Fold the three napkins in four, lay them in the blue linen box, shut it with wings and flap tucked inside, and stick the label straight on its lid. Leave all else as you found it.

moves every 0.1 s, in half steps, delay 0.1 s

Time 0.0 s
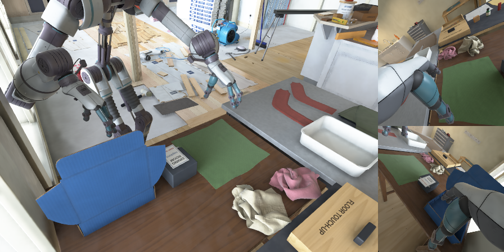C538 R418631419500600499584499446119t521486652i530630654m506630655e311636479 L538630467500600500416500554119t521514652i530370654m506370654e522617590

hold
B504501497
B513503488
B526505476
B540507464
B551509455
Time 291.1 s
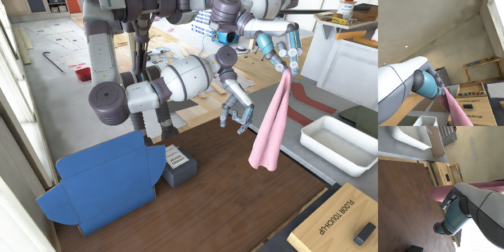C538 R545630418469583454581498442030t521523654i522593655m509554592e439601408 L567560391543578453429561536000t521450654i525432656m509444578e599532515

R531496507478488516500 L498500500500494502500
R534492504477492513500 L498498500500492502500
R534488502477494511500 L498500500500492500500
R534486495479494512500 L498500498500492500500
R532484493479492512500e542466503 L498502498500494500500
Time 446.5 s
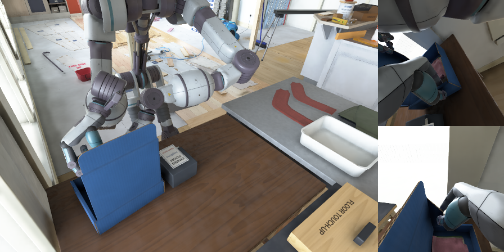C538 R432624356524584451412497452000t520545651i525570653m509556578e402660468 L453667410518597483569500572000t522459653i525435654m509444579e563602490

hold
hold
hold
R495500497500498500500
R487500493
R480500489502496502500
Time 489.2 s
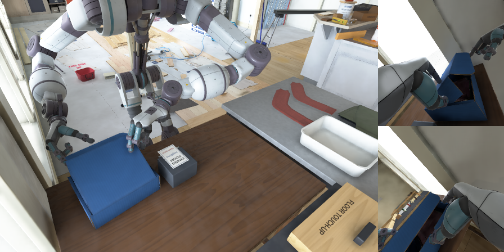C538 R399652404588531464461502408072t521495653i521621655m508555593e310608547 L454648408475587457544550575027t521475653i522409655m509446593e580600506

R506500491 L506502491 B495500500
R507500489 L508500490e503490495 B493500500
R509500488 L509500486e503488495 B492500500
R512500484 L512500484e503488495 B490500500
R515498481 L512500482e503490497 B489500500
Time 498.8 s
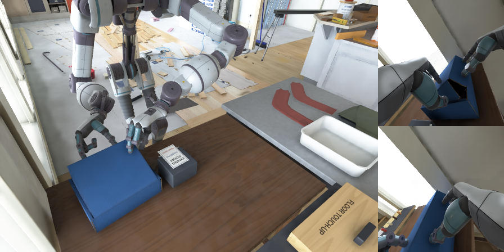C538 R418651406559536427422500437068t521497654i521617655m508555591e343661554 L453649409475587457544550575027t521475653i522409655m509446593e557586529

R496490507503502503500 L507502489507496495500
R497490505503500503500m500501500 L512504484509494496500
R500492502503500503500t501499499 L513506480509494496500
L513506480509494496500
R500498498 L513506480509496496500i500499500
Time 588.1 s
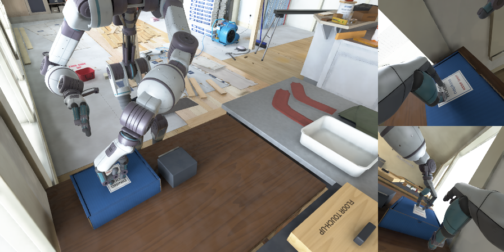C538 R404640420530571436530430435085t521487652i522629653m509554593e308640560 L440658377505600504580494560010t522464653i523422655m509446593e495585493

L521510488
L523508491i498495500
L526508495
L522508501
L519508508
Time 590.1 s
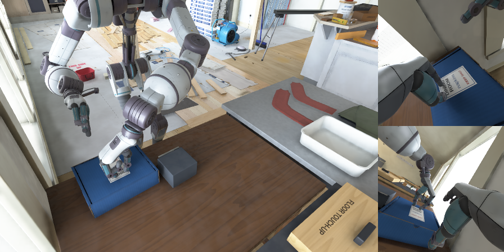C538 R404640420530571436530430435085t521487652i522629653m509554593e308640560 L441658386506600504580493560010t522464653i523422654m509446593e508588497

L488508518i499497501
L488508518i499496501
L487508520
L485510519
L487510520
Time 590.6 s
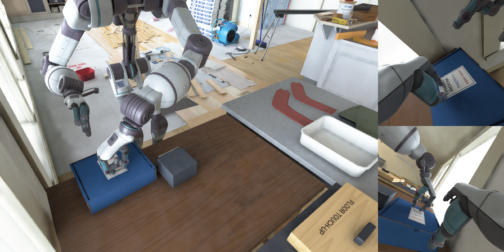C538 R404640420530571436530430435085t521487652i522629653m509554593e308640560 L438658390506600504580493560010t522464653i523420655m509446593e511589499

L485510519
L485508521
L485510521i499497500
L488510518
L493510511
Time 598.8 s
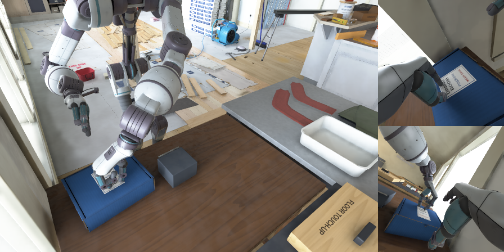C538 R404640420530571436530430435085t521487652i522629653m509554593e308640559 L439658374504600504580495560010t521464653i523421654m509446593e487585491

L508512490
Li499495501
Li499494501
Li498494502
hold
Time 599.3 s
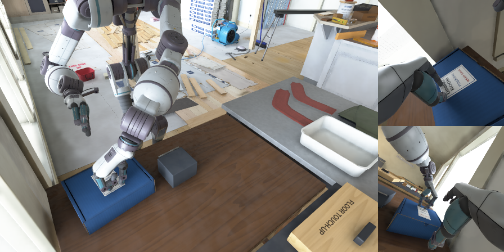C538 R404640420530571436530430435085t521487652i522629653m509554593e308640559 L440658372504600503580496560010t522464653i523422654m509446593e483584491

Li498493502
Le500492498
Li498492501
hold
Li498492501
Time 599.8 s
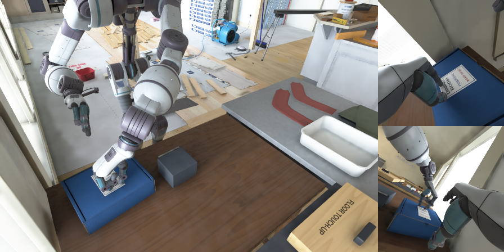C538 R404640420530571436530430436085t521487652i522629653m509554593e308640559 L440658372504600502580496560010t522464653i523421655m509446593e484582490

hold
Li498492501
Li498491501
hold
hold
hold
L503512497i498491502
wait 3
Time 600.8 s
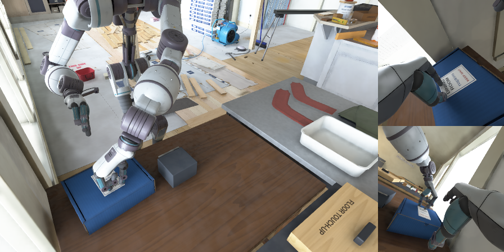C538 R404640420530571436530430436085t521487652i522629653m509554593e308640559 L440658372504600503580496560010t522464653i523421655m509446593e484582490

L501504496500500500500
L503506497500498500500i498490502
L502504498
L502502500498498500500i499495500
L502498502498498502500i499496500
L502496502i499499500
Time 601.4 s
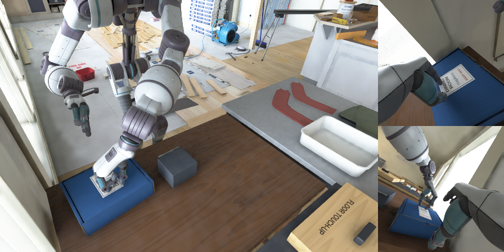C538 R404640420530571436530430435085t521487652i522629653m509554593e308640559 L440658371503600502579496561013t522464653i522414656m509446593e486583491

L502492502500498502500i500502500
L500492502498498502500i501506499
Li501506499
hold
L500500500
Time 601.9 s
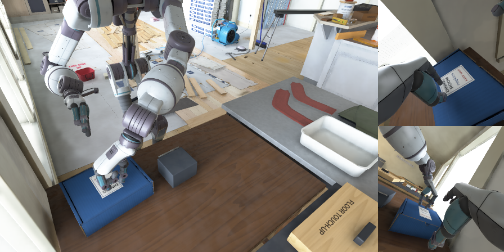C538 R404640420530571436530430435085t521487652i522629653m509554593e308640559 L440656372502600500578498562012t521464653i523418655m509446593e492584492

Li500501500
hold
hold
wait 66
L510480508497496503500t500503500i500498500
L520460519494492507500t500506500i499494499
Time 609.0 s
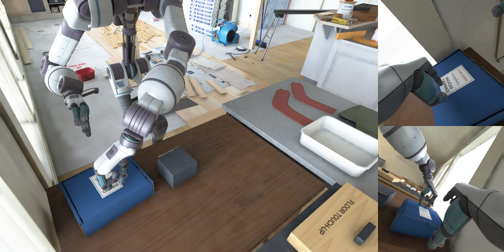C538 R404640420530571436530430435085t521487652i522629653m509554593e308640559 L440656372501600500578499562011t521464653i523419655m509446593e492584492

L531448527494488509500t500509500i499491499
L529452533493488511500t500511500i498489500e605496534
L529458535494488509500t500512500i499489500
L529464535494486509500t500512500i499489500
L528466539492484506500t500512500i500489500
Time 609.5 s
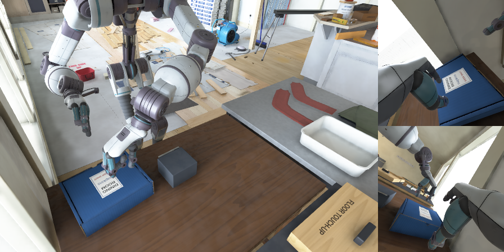C538 R404640420530571436530430435085t521487652i522629653m509554593e308639559 L447644379495600494571507570032t521478653i522406655m509446593e516583499

L533470544492484506500t500511500i500489500
L534470551492484506500t500511500i500489500
L537472553492482506500t500511500i500489500
L536472557492480506500t500512500i500489500e580490555
L537472562492480506500t500512500i500489500
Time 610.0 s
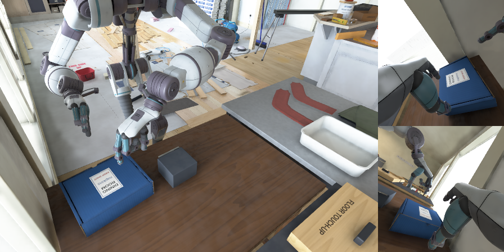C538 R404640420530571436530430435085t521487652i522629653m509554593e308639559 L455637391492599486559516579058t521495653i521388655m509446593e538583511

L539472566493480505500t500512500i500489500
L540476568493480505500t500511499i500490499
L542476571492480506500t500508498i500492498
L543480575492480506500
L544482578490478506500
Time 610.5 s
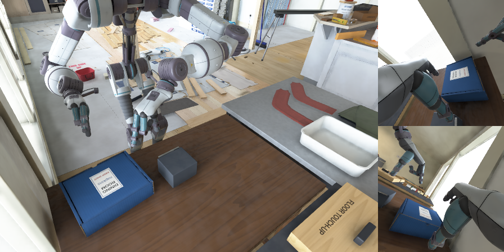C538 R404640420530571436530430435085t521487652i522629653m509554593e308639560 L465630407490597477543525587082t521512652i521373654m509446593e556584527

L544488578491478504500e547536584
L544492578491478504500e540538585
L545494574491478504500e534538586
L543502573491478504500e528542586
L543502573491480502500
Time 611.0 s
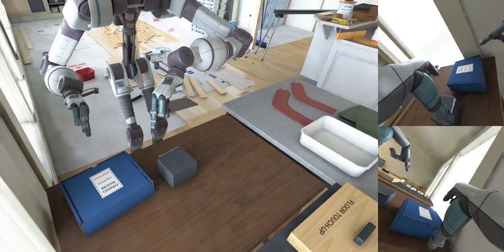C538 R404640420530571436530430435085t521487652i522629653m509554593e308639559 L477627426491594467525535591083t521514652i521374654m509446593e567594549

L541504573492480500500
L542502571492482498500
L540502570492482498500
L542502569490482498500e515522579
L540504568492482500500e511520578
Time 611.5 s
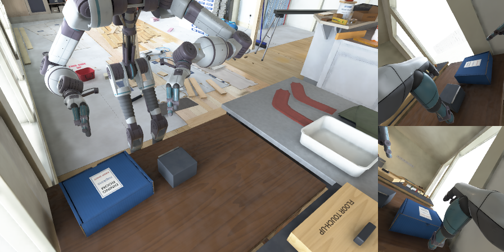C538 R404640420530571436530430435085t521487652i522629653m509554593e308639559 L487627443496591458509542590083t521514652i521374654m509446593e572603570

L539504564492482500500e510518576
L537502564492482498500e506516575
L535504561492484498500e504514573
L534502559492484498500e502510572
L534502559494484499500
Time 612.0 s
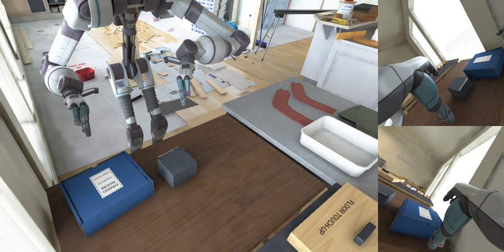C538 R404640420530571436530430435085t521487652i522629653m509554593e308639559 L498627459503587451496549587083t521514652i521374654m509446593e575608590

L532500556494484499500
L532504556494484501500
L531502552492486500500
L531502552492486498500e502494566
L531500552492486498500e501490562
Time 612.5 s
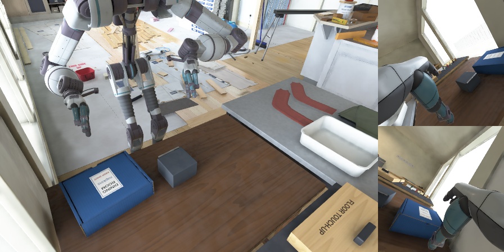C538 R404640420530571436530430435085t521487652i522629653m509554593e308639560 L506627473510584447485554583083t521514652i521374654m509446593e575609608

L528502549494486499500
L517502533
hold
hold
hold
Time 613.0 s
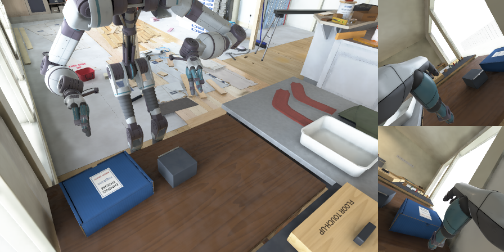C538 R404640420530571436530430435085t521487652i522629653m509554593e308639560 L511627481514582444479557579083t521514651i521374654m509446593e575607619

hold
hold
hold
hold
hold
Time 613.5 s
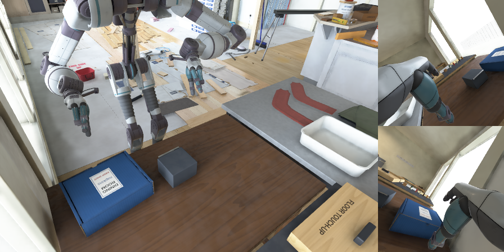C538 R404640420530571436530430435085t521487652i522629653m509554593e308640560 L511627481514582445479557579083t521514651i521374654m509446593e575607619

hold
hold
hold
hold
hold
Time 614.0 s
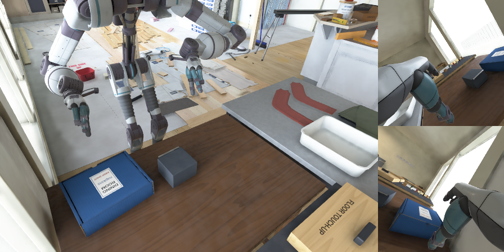C538 R404640420530571436530430435085t521487652i522629653m509554593e308640560 L511627481514582445479557579083t521514651i521374654m509446593e575608619

hold
hold
hold
hold
hold
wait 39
done
